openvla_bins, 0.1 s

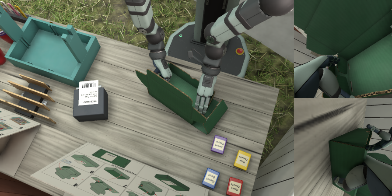R 41 -51 1192, -40 74 54, 78 58 -22, 8, tips 13 25 103, 17 44 106, 3 46 105, -10 40 52. L 203 -4 1118, 7 45 89, 28 -87 41, 81, tips 13 23 96, 18 -102 96, 3 -104 97, -10 -105 94. Base. Camera 1111, -10 -36 -93

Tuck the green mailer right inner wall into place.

128 128 128 128 128 128 0 128 128 128 128 128 128 128 128 128 128 128 128 128 128 128 128 128 128 255 128 128 128 128 128 128 128 128 128 128 128 128 128 128 128
